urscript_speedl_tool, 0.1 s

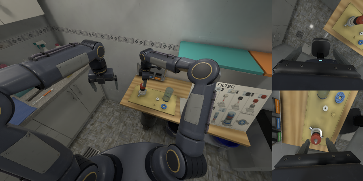R 64 519 519, 0 100 0, -2 0 -100, 56. L -169 408 363, 0 100 0, 99 0 12, 110. Base. Camera 681, 0 76 65, 100 0 0

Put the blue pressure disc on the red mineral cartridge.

speedl(in_tool([0.135, 0.127, 0.066, 0.01, 0.00, -0.52]), a=5) # right
rq_move(126) # right
speedl(in_tool([0.000, 0.000, 0.000, 0.00, 0.00, 0.00]), a=5) # left
rq_move(0) # left
set_base([0.000, 0.000, 0.00])
